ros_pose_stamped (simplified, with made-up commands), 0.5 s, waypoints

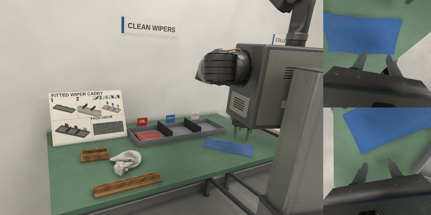R 497 -181 96, -3 2 -100, 67 74 0, 54. L 395 -87 97, 8 -6 -99, -67 -74 0, 54. Base. Camera -638 608 583, 94 -21 -28, -20 -98 6
right_pose: {position: {x: 0.4968, y: -0.1808, z: 0.0963}, orientation: {x: -0.358, y: -0.933, z: -0.004, w: 0.017}}
right_gripper: {position: 0.0544}
left_pose: {position: {x: 0.3951, y: -0.0875, z: 0.0969}, orientation: {x: 0.931, y: -0.361, z: 0.048, w: 0.016}}
left_gripper: {position: 0.0540}
base: {forward: 0.0000, left: 0.0000, turn_left: 0.000}

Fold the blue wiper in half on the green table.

right_pose: {position: {x: 0.4960, y: -0.1811, z: 0.0963}, orientation: {x: -0.358, y: -0.933, z: -0.005, w: 0.017}}
left_pose: {position: {x: 0.3944, y: -0.0882, z: 0.0965}, orientation: {x: 0.931, y: -0.361, z: 0.048, w: 0.016}}
base: {forward: -0.0001, left: 0.0000, turn_left: 0.176}
